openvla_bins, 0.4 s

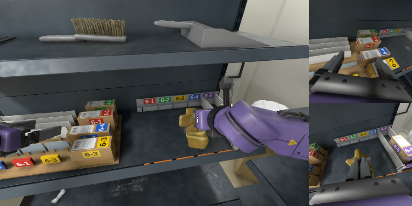R 147 39 463, -8 -1 100, 100 -6 8, 9. L -356 80 450, 22 -4 97, 97 15 -21, 94. Base. Head 0 34. Camera 1398, 0 -82 -57

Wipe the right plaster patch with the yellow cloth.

122 129 115 135 129 129 14 128 128 128 128 128 128 255 128 128 128 128 128
